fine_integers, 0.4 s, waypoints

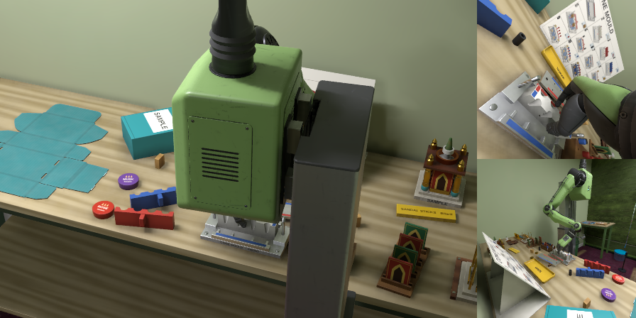R 123 -429 59, -42 6 -91, -10 -99 -2, 24, tips 15 20 124, 15 73 125, 6 44 74, -10 40 66. Base. Camera -178 895 1180, 19 -80 -57, -97 -24 1
12307,-42852,5862,-30277,1474,6680,2391,1501,1964,12443,1517,7345,12524,636,4366,7368,-1026,4000,6613,0,0,0

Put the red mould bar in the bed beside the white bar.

14288,-42878,9675,-30588,-638,6684,1403,1455,2114,12424,1478,7266,12504,641,4358,7474,-1026,4003,6589,0,0,-2
